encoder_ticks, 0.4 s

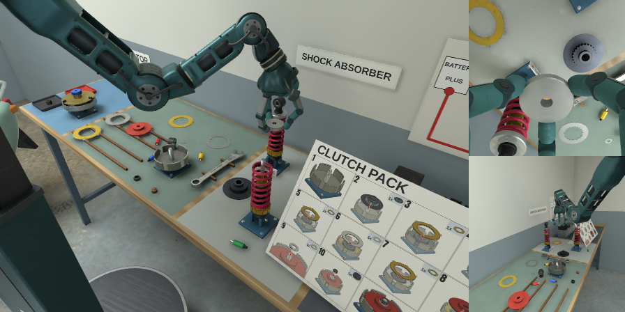R joints 52 33 89 -18 -86 -157, 373 -428 1030, 0 0 -100, -18 98 0, 45, tips 0 -31 151, 27 15 152, -27 16 151. Torso joints 783. Base. Camera -305 -619 1442, 73 33 -60, 41 -91 0
2639,2425,3066,1847,1067,264,45,0,-31,151,27,15,152,-27,16,151,783,0,0,2048

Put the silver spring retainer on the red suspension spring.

2667,2432,3128,1833,996,262,30,0,-14,144,4,1,141,-4,1,140,783,0,0,2048
